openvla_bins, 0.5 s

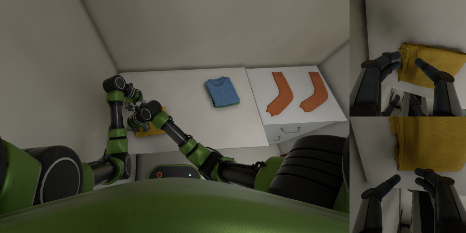R -193 70 816, -11 38 92, 97 -15 18, 29, tips 0 -24 146, 12 22 147, -12 23 147. L -226 -54 870, -14 42 90, 97 -14 21, 29, tips 0 24 146, 12 -22 147, -12 -22 147. Base. Camera 1657, 0 -40 -91

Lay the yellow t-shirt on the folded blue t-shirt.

145 125 130 128 128 128 61 128 128 128 128 129 128 128 128 128 146 125 130 128 130 130 62 128 129 128 128 127 128 128 127 128 128 128 128
